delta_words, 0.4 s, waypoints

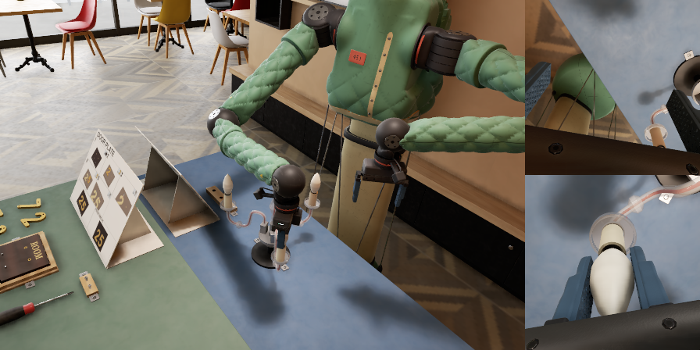R 99 795 867, 0 100 2, 27 -2 96, 33. L 362 676 920, 0 100 0, -99 0 11, 110. Base. Camera 1028, 3 55 83, 100 -5 0

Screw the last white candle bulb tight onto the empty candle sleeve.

R down 1 away 1 cw 27 tipleft 1 open 11 L right 0 B500500500
